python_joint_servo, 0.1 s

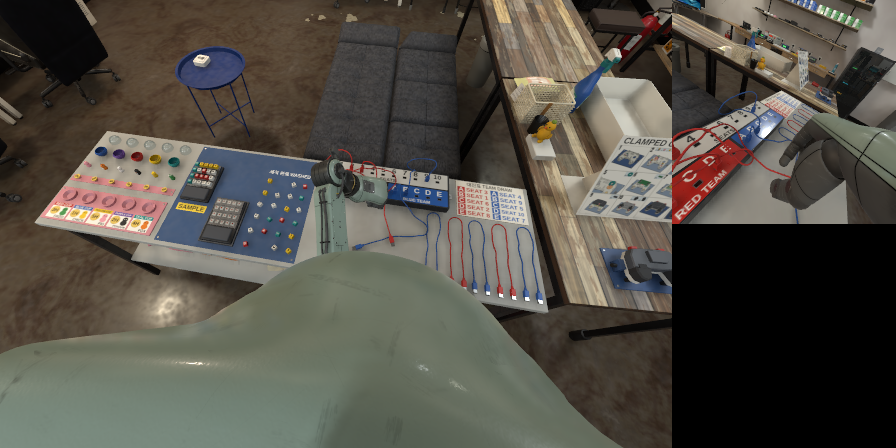R joints -17 11 101 -41 -100 87, 603 16 162, 23 1 -97, 21 -98 4, 11, tips 19 35 149, 21 78 150, 8 52 89, -14 49 80. Torso joints 690. Base. Camera 92 14 921, 46 11 -88, 23 -97 0
arm.servo_j([-0.297, 0.194, 1.763, -0.715, -1.739, 1.523])
arm.gripper.move(0.011)
arm.move_thumb(0.019, 0.035, 0.149)
arm.move_index(0.021, 0.078, 0.150)
arm.move_middle(0.008, 0.052, 0.089)
arm.move_ring(-0.014, 0.049, 0.080)
torso.move(0.690)
base.move(0.000, 0.000, 0.000)

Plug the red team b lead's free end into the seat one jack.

arm.servo_j([-0.231, 0.213, 1.724, -0.714, -1.805, 1.313])
arm.move_index(0.020, 0.078, 0.150)
arm.move_middle(0.008, 0.053, 0.089)
arm.move_ring(-0.014, 0.048, 0.079)
